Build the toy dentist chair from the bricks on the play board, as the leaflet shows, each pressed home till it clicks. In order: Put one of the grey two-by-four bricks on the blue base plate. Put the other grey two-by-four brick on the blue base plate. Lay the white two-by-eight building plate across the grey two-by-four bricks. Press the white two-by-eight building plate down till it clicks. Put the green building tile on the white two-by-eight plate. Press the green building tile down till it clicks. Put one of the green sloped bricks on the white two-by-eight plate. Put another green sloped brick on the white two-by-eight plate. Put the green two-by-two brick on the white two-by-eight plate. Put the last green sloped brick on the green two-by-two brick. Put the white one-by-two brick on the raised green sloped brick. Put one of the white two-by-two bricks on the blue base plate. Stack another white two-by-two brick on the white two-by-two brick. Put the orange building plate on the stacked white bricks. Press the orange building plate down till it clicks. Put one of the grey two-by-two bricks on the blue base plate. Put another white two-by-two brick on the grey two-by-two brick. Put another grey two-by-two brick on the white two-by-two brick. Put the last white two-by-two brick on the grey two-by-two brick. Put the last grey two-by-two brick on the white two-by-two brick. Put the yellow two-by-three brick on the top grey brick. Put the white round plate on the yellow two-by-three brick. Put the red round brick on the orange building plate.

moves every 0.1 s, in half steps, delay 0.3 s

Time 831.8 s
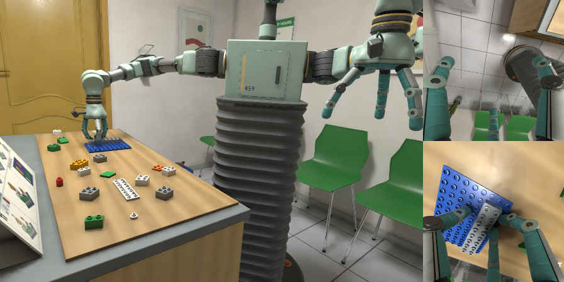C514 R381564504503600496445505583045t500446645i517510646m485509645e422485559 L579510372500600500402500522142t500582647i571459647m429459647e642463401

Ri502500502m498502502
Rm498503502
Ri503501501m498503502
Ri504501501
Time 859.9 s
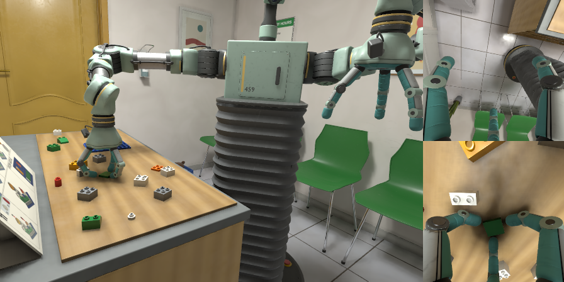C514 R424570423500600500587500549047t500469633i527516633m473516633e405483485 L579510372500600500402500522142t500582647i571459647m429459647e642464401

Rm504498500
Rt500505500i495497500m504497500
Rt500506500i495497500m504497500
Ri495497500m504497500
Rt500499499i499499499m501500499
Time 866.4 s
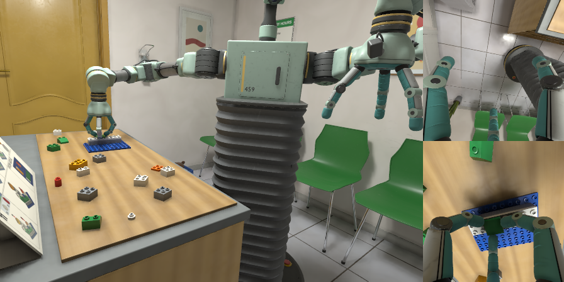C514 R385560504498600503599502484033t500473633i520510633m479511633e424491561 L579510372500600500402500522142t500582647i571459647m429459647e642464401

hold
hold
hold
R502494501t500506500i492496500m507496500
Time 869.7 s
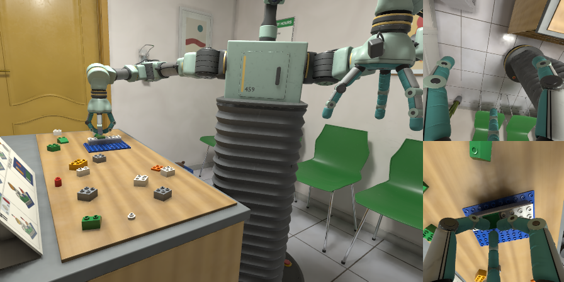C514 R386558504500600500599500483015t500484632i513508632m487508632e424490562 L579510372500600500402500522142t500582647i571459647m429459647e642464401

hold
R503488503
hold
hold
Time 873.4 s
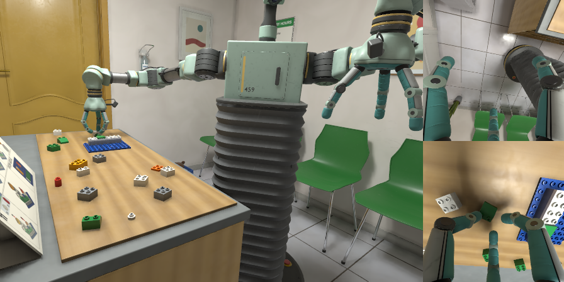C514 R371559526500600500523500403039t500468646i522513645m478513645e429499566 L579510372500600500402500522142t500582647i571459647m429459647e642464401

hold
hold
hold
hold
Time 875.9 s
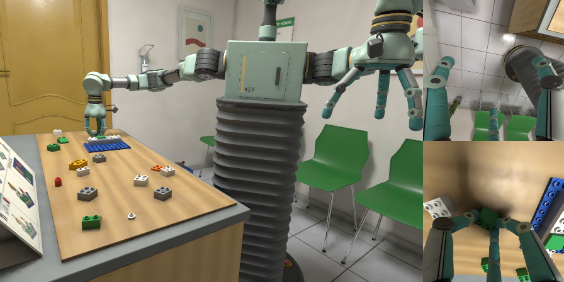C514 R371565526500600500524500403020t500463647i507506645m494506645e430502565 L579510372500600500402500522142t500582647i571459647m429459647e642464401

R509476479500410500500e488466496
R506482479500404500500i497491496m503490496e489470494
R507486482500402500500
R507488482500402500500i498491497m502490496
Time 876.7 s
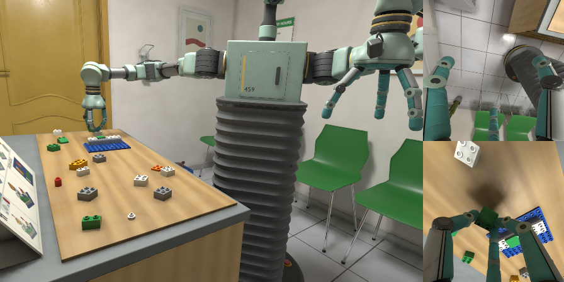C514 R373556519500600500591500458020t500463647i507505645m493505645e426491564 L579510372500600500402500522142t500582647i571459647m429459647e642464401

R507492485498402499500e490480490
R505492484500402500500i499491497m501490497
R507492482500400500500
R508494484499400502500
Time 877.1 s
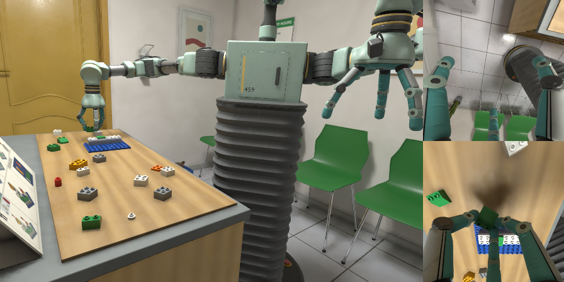C514 R374554516500600500599500516020t500463647i507505645m493505645e425486564 L579510372500600500402500522142t500582647i571459647m429459647e642464401

R508492484500402500500e493482489
R507490485499402502500e490484487
R505492484500402500500e490486487
R507492482498402499500e492482488
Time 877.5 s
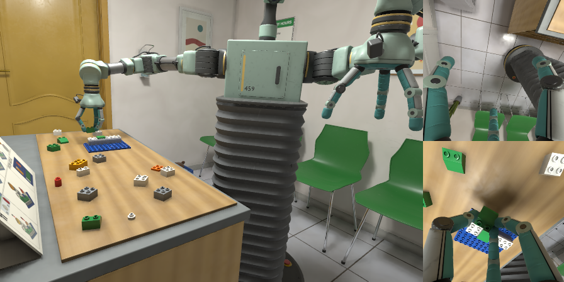C514 R374554513500600500572500569020t500463647i507505645m493505645e424482562 L579510372500600500402500522142t500582647i571459647m429459647e642464401

R508492481498402499500e490484487
R508492481500402500500e492484488
R509492479499402502500
R509494476499404502500
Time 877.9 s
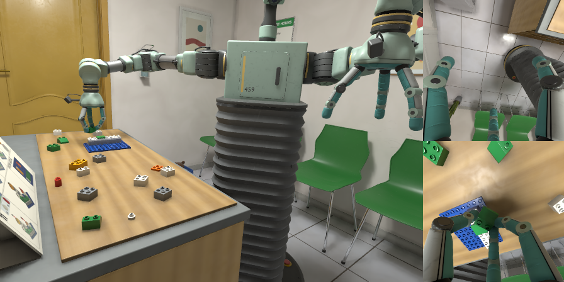C514 R375553510501600500522500598020t500463647i507505645m493505645e422479560 L579510372500600500402500522142t500582647i571459647m429459647e642464401

R510496475498414499500
R507500475500430500500
R507506482500456500500e492504488
R505512494e495512493
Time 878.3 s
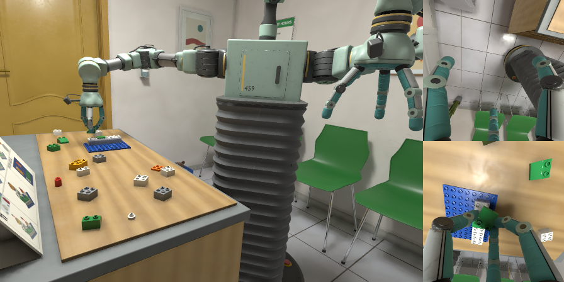C514 R376552506500600500465500593020t500463647i507505645m493505645e421476558 L579510372500600500402500522142t500582647i571459647m429459647e642463401

R503512500e497508495
R503510503e497502495
R502504501e495504493
R502502501
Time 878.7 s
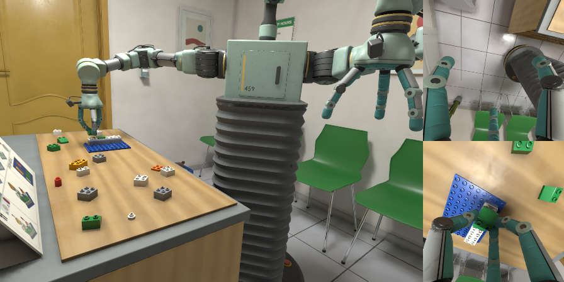C514 R377554503500600500442500581020t500463647i507505645m493505645e419475556 L579510372500600500402500522142t500582647i571459647m429459647e642464401

hold
hold
hold
hold
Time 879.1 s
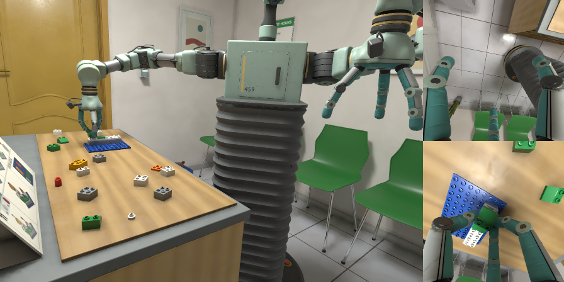C514 R377555503500600500442500581020t500463647i507505645m493505645e419476556 L579510372500600500402500522142t500582647i571459647m429459647e642464401

R502500501494498495500
R500504503488498493500
R497506503
R500506503493500497500
hold
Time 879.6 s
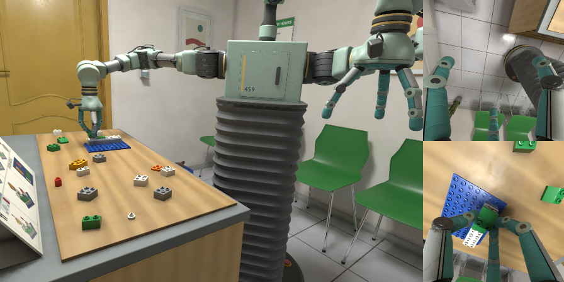C514 R377556503502600498442502581020t500463647i507505645m493505645e419476556 L579510372500600500402500522142t500582647i571459647m429459647e642464401

R504500501
R503498503
R503500503
R503502503
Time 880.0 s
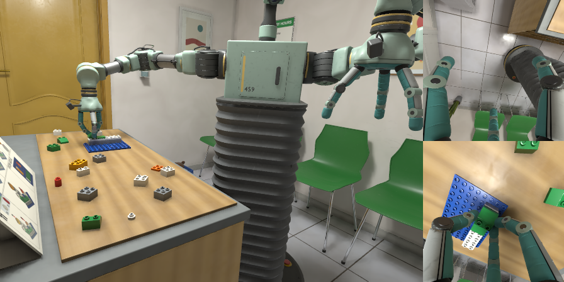C514 R377557503504600494442507581020t500463647i507505645m493505645e420478556 L579510372500600500402500522142t500582647i571459647m429459647e642464401

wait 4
R503496503
R502494501
hold
R500494500
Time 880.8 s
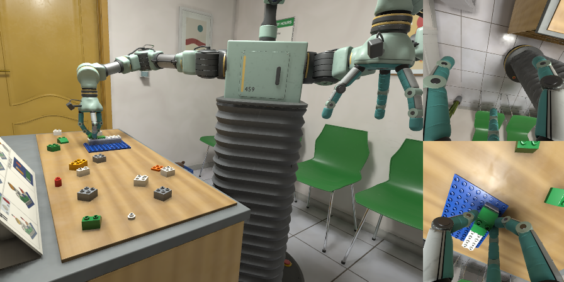C514 R377557503504600494442507581020t500462647i507505644m493505645e420478557 L579510372500600500402500522142t500582647i571459647m429459647e642464401

R502496501
hold
R503500503
R503502503
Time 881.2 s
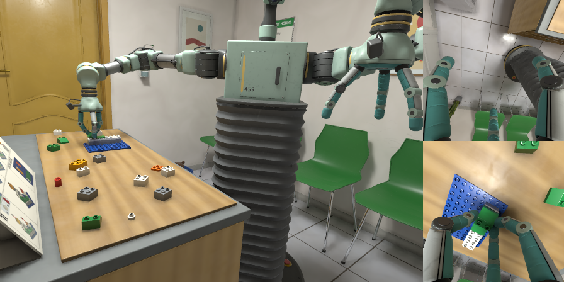C514 R377557503504600494442507581020t500462647i507505644m493505645e420477557 L579510372500600500402500522142t500582647i571459647m429459647e642464401

hold
R502500501
R502500501
hold
hold
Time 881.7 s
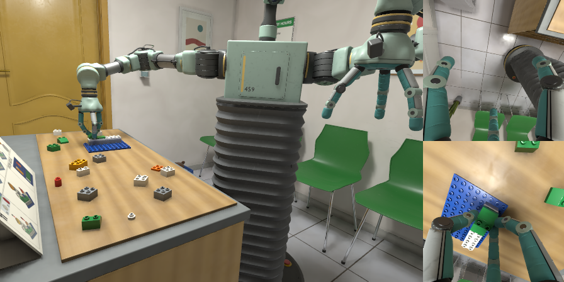C514 R377558503504600494442507581020t500462647i507505644m493505645e420478557 L579510372500600500402500522142t500582647i571459647m429459647e642464401

R502500501t500526490i491486491m510485491
R502502501t500535484i480481482m520480481
R502506501t500537483i479480481m521480480
R502508501t500534485i480480481m520479480
R500512503t500532486i481479481
R499514504
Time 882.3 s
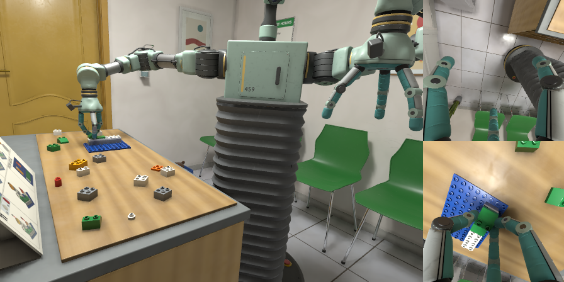C514 R377558503504600494442508581018t500464646i506505644m494505644e420478556 L579510372500600500402500522142t500582647i571459647m429459647e642464401

R499516504i482479482m518478481
R499520504
Rt500532488i474483476m526483475
hold
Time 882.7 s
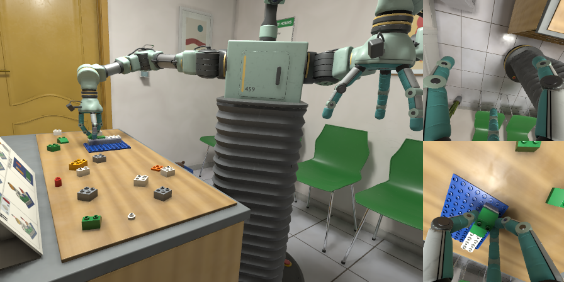C514 R377559503504600493442508581018t500463646i506505644m495505644e419478556 L579510372500600500402500522142t500582647i571459647m429459647e642464401

R500506503
R500498503
R500496503
hold
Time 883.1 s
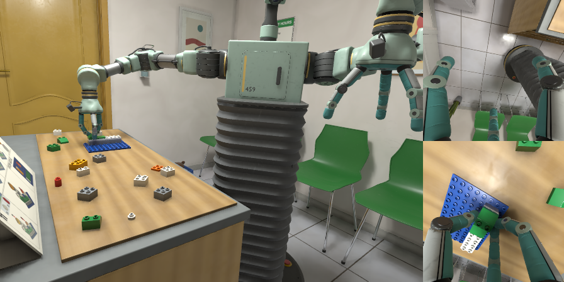C514 R377559503504600493442508581018t500463646i505505643m495505644e419478556 L580510372500600500402500522142t500582647i571459647m429459647e642464401

hold
hold
Rt500527490i478484481m523484481
Rt500487500i511504502m489503502
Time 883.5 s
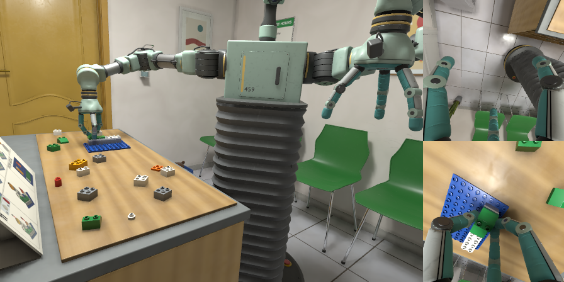C514 R377559503504600494442508581018t500464646i505506644m495506644e419478556 L579510372500600500402500522142t500582647i571459647m429459647e642464401

Rt500481499
Rt500479499i511504502
Rt500489499i511505502m488505502
Rt500504501i506503502
Rt500510501i504502501m495503501
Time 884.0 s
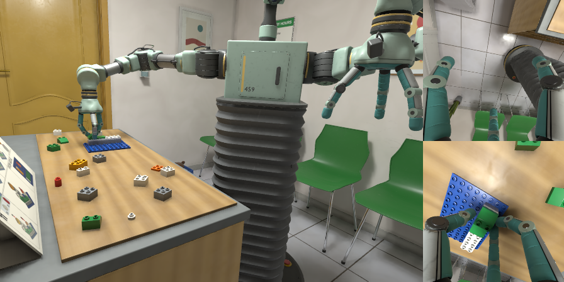C514 R377559503504600494442507581035t500451646i512508645m488507645e419478556 L579510372500600500402500522142t500582647i571459647m429459647e642464401

Rt500509501
hold
Rm501500500
hold
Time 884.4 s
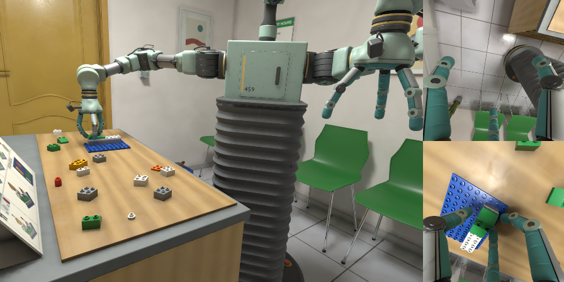C514 R377559503504600494442507581047t500452646i520512647m480511647e419478556 L579510372500600500402500522142t500582647i571459647m429459647e642464401

hold
R489466504500504500500
R472440506500514500500e497488495
R449440512503538500500e490494484
R435462514506564499500
R429488514508584499500
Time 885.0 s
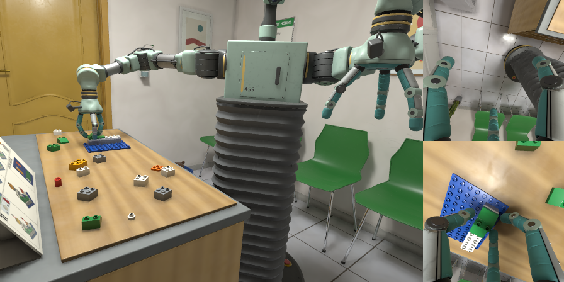C514 R376558503504600494442507581045t500455646i520512647m480511647e419477556 L579510372500600500402500522142t500582647i571459647m429459647e642464401

R430498513508592499500
R436502512507592501500
R437504514506592502500e474518456
R436508515506590502500
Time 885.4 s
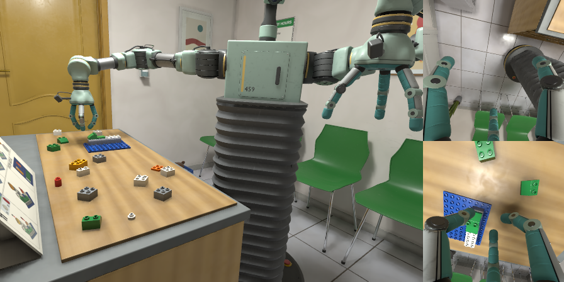C514 R366551505503600495470505595045t500455646i520512647m481511647e417477552 L579510372500600500402500522142t500582647i571459647m429459647e642464401

R433514515505586504500
R443528513505566504500
R460536508503542503500
R478530505
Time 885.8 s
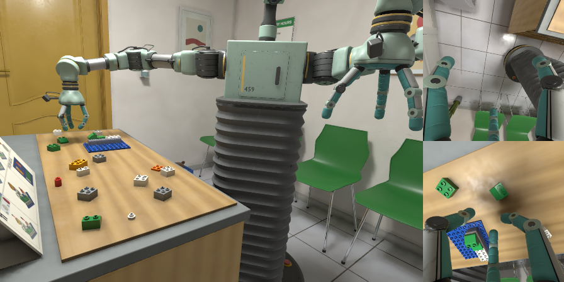C514 R354552507502600498525502597045t500455646i520512647m481511647e413479545 L579510372500600500402500522142t500582647i571459647m429459647e642464401

R492518504
R500506503
hold
hold
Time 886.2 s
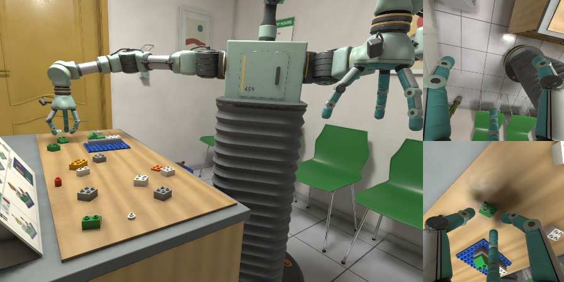C514 R346558509501600500554500584045t500455646i520512647m481511647e409482536 L579510372500600500402500522142t500582647i571459647m429459647e642464401

hold
R502522501t500504500i496498500m504498500
R503544503t500505500i495497500
R503544503m504497500
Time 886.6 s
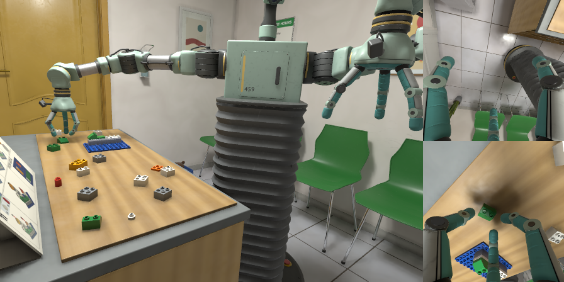C514 R345559509500600500554500584045t500455646i520512647m481511647e409482535 L579510372500600500402500522142t500582647i571459647m429459647e642464401

R502524504t500505500i495497500m504497500
R502506501t500504500i495497500m504497500
Rt500504500i495497500m505498500
Rt500504501i495497500m505497500
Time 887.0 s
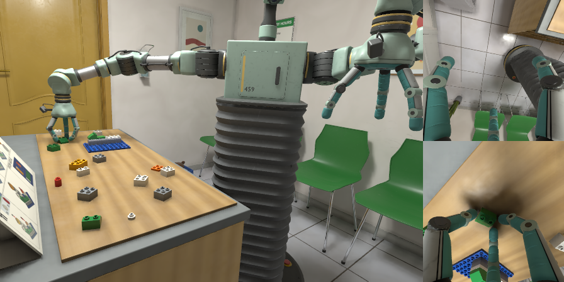C514 R346565509500600500554500584035t500459646i516509647m484509647e408483534 L579510372500600500402500522142t500582647i571459647m429459647e642464401

Rt500502500i497498498m503498499
Rt500506498i493495495m506495495
Rt500510497i489492492m510493493
Rt500512496i490492493m510493493
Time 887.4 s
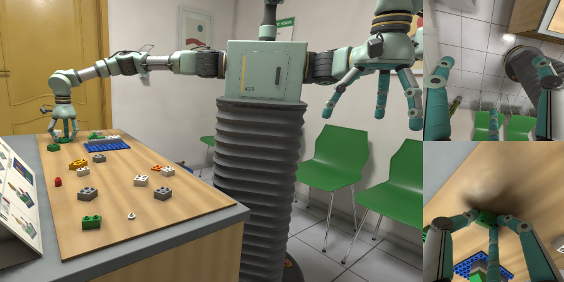C514 R345566510500600500554500584027t500462647i511507648m489507647e408483533 L579510372500600500402500522142t500582647i571459647m429459647e642464401

Rt500513497i493493496m507493496
Ri495493496m505493496
R503490503
R507462501t500512497i495492496m505492496
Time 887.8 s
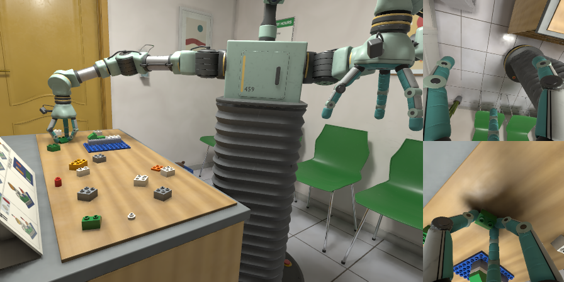C514 R345566509500600500554500584020t500463646i506506644m493506644e408483533 L579510372500600500402500522142t500582647i571459647m429459647e642464401

R516430500500506500500e512486536
R540416499500528500500i496491496m504492496e523484560
R565424499500556500500
R579446498500576500500
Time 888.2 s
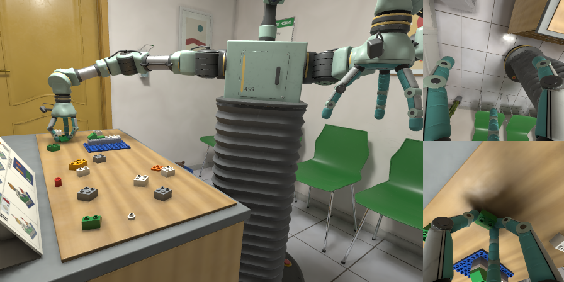C514 R346563509500600500554500584020t500463646i506506644m493505644e408483534 L579510372500600500402500522142t500582647i571459647m429459647e642464401

R581466496500586500500
R573480495500590500500i497491497m503491497
R569486494500592500500e524508543
R565488496500592500500
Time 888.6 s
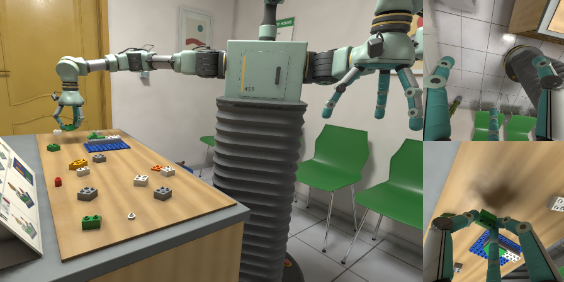C514 R356551509500600500578500563020t500463647i507505644m493505644e413480546 L579510372500600500402500522142t500582647i571459647m429459647e642464401

R565488496500590500500
R565488496500590500500t500513496i498491497m502491497
R565486496500590500500e523516529
R567486497498592499500e521522528
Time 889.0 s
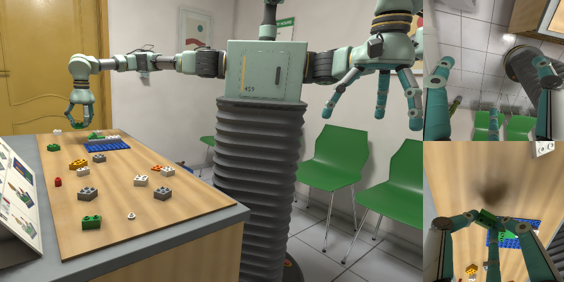C514 R368549508499600500599501514020t500462647i507505645m493505645e418480555 L579510372500600500402500522142t500582647i571459647m429459647e642464401

R571486496498592499500i499492498e523522529
R576490495500590500500e523524526
R579494495500586500500e522530523
R571506496500568500500
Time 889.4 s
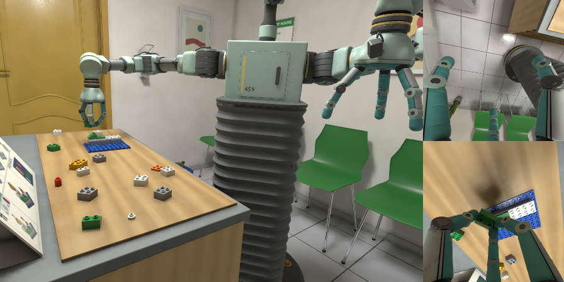C514 R379547507499600500592501461021t500462646i507504645m492504645e423482561 L579510372500600500402500522142t500582647i571459647m429459647e642464401

R557522497498546499500
R535530498500524497500
R518530500
R507524501
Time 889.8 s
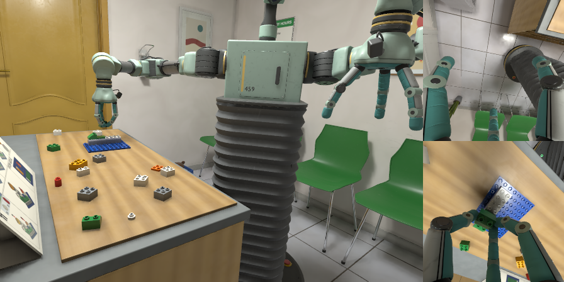C514 R391548505499600501564501423021t500462646i507504645m492504645e427487566 L579510372500600500402500522142t500582647i571459647m429459647e642463401

R503520503500500500500
R502514501
R503510503
R502506501
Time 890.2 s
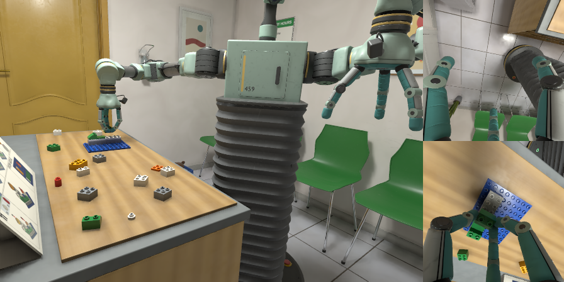C514 R395553505500600501558500419021t500462646i507504645m492504645e428491567 L579510372500600500402500522142t500582647i571459647m429459647e642464401

hold
hold
hold
R504502501505500504500
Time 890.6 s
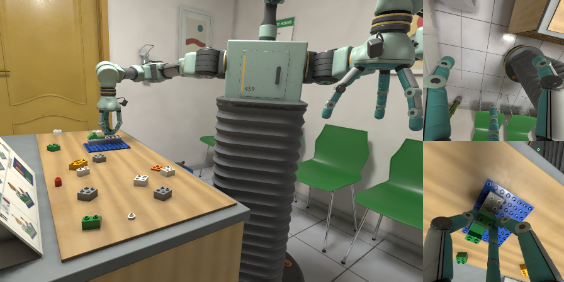C514 R395555505500600501558500419021t500462646i507504645m492504645e429491567 L579510372500600500402500522142t500582647i571459647m429459647e642464401

R504506501509498505500
R504508501509498505500
R504506501
R502502501
R502500501
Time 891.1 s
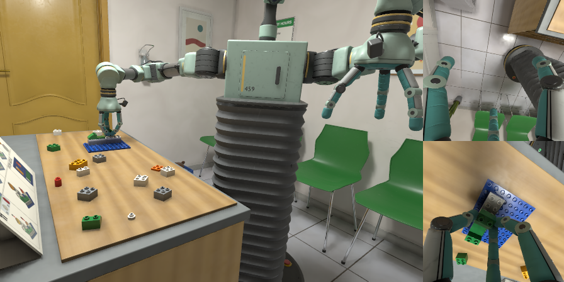C514 R395556505499600503558503419021t500462646i507504645m492504645e428491566 L579510372500600500402500522142t500582647i571459647m429459647e642464401

hold
R502500501
R502502501
hold
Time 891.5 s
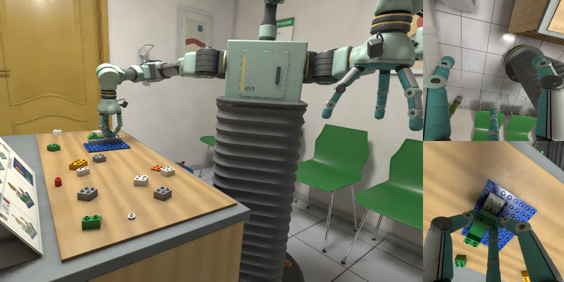C514 R395557505498600505559505419021t500462646i507504645m492504645e427491565 L579510372500600500402500522142t500582647i571459647m429459647e642464401

hold
hold
R502502501
hold
hold
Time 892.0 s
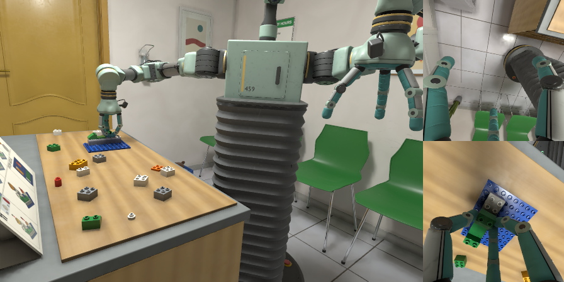C514 R395558505498600505559506419020t500462646i507504645m493504645e427491565 L579510372500600500402500522142t500582647i571459647m429459647e642464401

R502500501
hold
Rt500520494i495490495m505490495
Rt500529489i485484486m515484487
R502502501t500535485i479481480m521481480
R502506501t500535484
R500508503t500532487
R500512503i481480481m519480481
R500514503
R500516503
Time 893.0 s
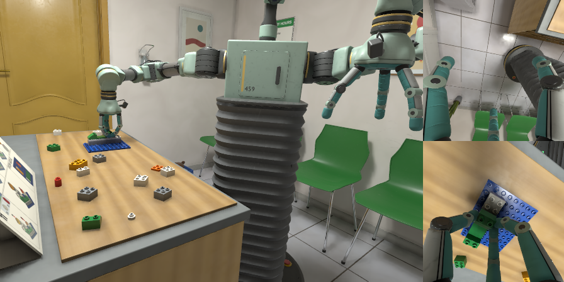C514 R395558505498600505559506419018t500463646i506504644m494504644e427491565 L579510372500600500402500522142t500582647i571459647m429459647e642464401

R499520504t500531487i482480482m518480482
Rt500530489i474484476m526484476
hold
R500508503
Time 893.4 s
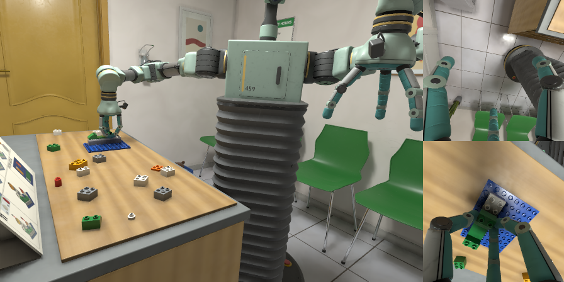C514 R395559505497600505559506419018t500463646i505504644m494504644e427491565 L579510372500600500402500522142t500582647i571459647m429459647e642464401

R502498501
R503496500
hold
hold
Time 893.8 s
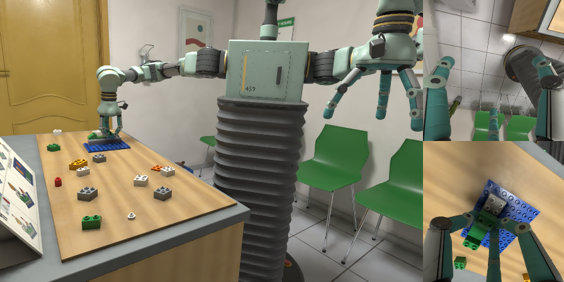C514 R395559505497600505559506419018t500463645i505505644m495505643e427491565 L579510372500600500402500522142t500582647i571459647m429459647e642464401

hold
Rt500509497i491493493m508493494
Rt500488500i511504502m489504502
Rt500484499
Rt500482499i511505502m488505502
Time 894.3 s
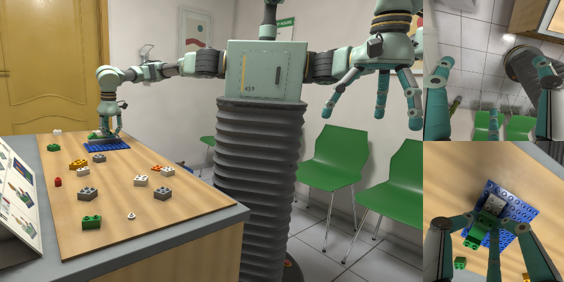C514 R395559505498600505559506419018t500463645i505505644m495505644e427491565 L579510372500600500402500522142t500582647i571459647m429459647e642464401

Rt500495500i511505502m490505502
Rt500505501i506503501m494503501
Rt500509502m497502501
hold
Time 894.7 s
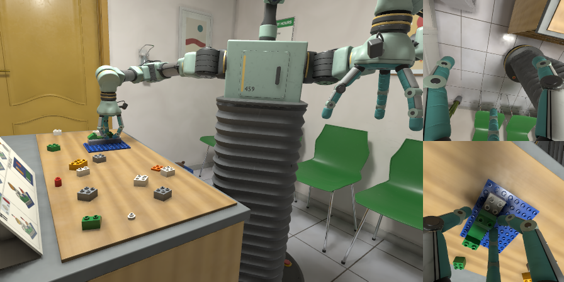C514 R395559505498600505559506419043t500447645i515509646m484509645e427491565 L579510372500600500402500522142t500582647i571459647m429459647e642464401

hold
hold
hold
R495464496e494494495
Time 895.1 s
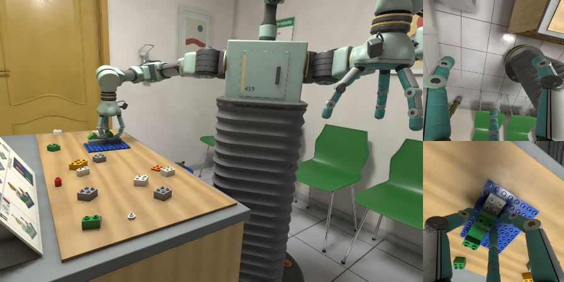C514 R395559505498600505559505419045t500455646i520511646m480512647e427491565 L579510372500600500402500522142t500582647i571459647m429459647e642464401

R484436487500498500500
R454428465498490499500
R424446441498478499500
R399472421497464497500
R389490412495456496500
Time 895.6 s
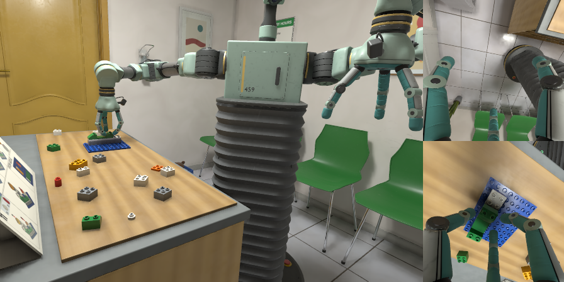C514 R393553504498600505559505420044t500455647i520511646m480512647e426490564 L579510372500600500402500522142t500582647i571459647m429459647e642464401

R385500409495452496500
R389504412494452498500
R401516422496458499500
R417530435496468502500
